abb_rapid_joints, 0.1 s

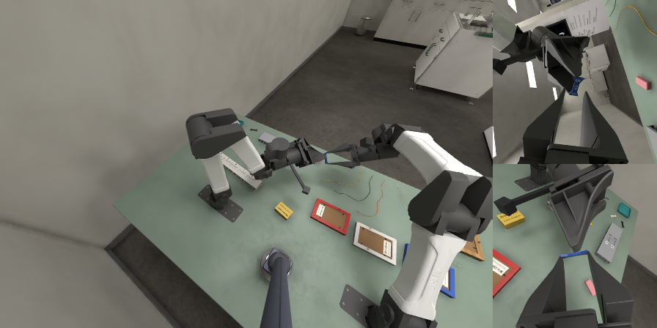R joints 23 44 59 73 33 58, 399 25 157, -31 78 -54, 65 59 48, 39. L joints 33 -3 159 -68 92 61, 381 49 154, 85 -52 3, 28 40 -87, 30. Camera -101 44 637, 48 36 -80, 60 -80 0
T_ROB_R: MoveAbsJ [23.4,44.5,59.4,73.5,33.0,58.5], vmax, fine, tool0;
T_ROB_R: g_MoveTo 38.7;
T_ROB_L: MoveAbsJ [33.3,-2.9,159.3,-68.0,91.6,60.8], vmax, fine, tool0;
T_ROB_L: g_MoveTo 29.5;

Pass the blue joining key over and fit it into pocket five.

T_ROB_R: g_MoveTo 28.7;
T_ROB_L: MoveAbsJ [33.6,-2.1,158.9,-68.5,91.9,61.0], vmax, fine, tool0;
